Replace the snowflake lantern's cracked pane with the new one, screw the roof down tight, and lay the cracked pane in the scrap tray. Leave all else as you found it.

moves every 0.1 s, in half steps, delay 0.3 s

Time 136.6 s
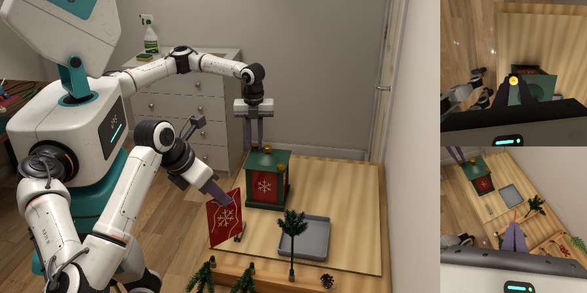C530 R491648444545584531558499418002e429635371 L516685565500600500599500489022e456618611

L500500500500550500500e500494500
L500500500500594500500
L500500500500612500500
L500500500500614500500
L500500500500614500500
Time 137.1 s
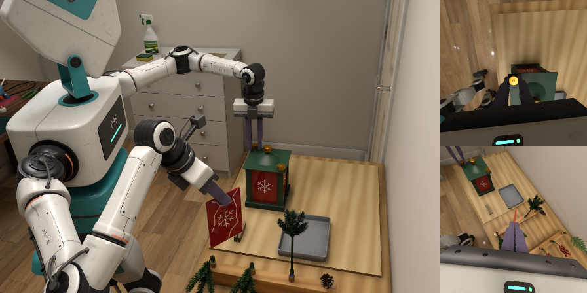C530 R491648444545584531558499418002e429635371 L516685565500600500596500472022e456617611

L500500500500614500500
L500500500500616500500e500498500
L500500500500616500500
L500500498500614500500
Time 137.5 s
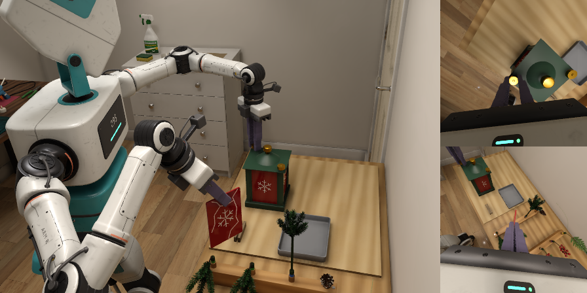C530 R491648444545584531558499418002e429635371 L516685565500600500541500409022e456618611

L500500498500614500500
L500500498500616500500
L500500498500616500500
L500500498500616500500e498496502
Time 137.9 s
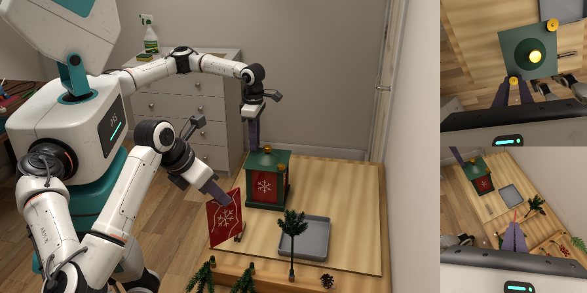C530 R491648444545584531558499418002e428634371 L516685565500600500455500411022e457618611

L500500498500616500500
L500500498500614500500
L500500498500614500500
L500500498500616500500
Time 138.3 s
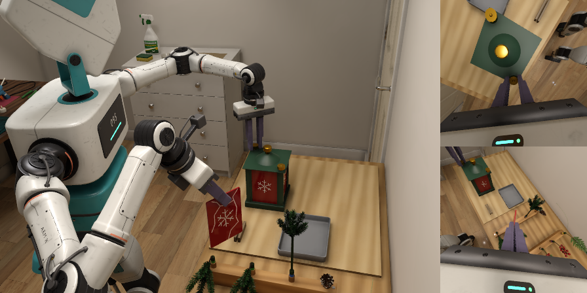C530 R491648444545584531558499418002e428634371 L516685565500600500402500478022e457618611

L500500498500616500500
L498500498500616500500
Re500500498 L498500498500616500500e500496500
L498500498500614500500
